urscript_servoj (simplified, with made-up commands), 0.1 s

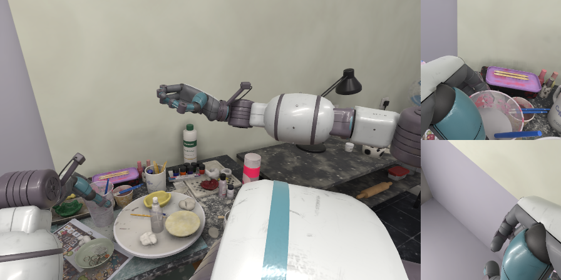R joints 130 -9 -94 73 26 44 151, 496 506 405, -93 35 4, 35 90 27, 7, tips 24 38 133, 26 78 136, 9 54 93. L joints 12 31 70 127 53 -83 52, 415 709 113, 58 -26 -77, -42 -91 0, 72, tips 21 -8 153, 30 -101 155, 6 -100 155. Torso joints 288. Camera -33 212 551, 88 28 -39, 31 -95 2
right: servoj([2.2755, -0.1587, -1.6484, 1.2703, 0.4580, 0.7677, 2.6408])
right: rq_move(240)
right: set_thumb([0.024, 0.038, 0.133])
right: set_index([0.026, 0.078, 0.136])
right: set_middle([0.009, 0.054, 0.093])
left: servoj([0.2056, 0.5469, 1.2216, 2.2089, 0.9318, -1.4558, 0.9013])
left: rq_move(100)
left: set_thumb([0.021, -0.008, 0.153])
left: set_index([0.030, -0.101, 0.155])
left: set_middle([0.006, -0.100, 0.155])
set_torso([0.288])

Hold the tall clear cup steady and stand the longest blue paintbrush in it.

right: servoj([2.2752, -0.1581, -1.6481, 1.2712, 0.4582, 0.7673, 2.6405])
right: set_thumb([0.024, 0.039, 0.133])
right: set_index([0.027, 0.077, 0.136])
right: set_middle([0.009, 0.054, 0.092])
left: servoj([0.2050, 0.5345, 1.2130, 2.2098, 0.9174, -1.4453, 0.9019])
left: rq_move(132)
left: set_thumb([0.022, -0.017, 0.154])
left: set_index([0.029, -0.096, 0.154])
left: set_middle([0.006, -0.097, 0.154])
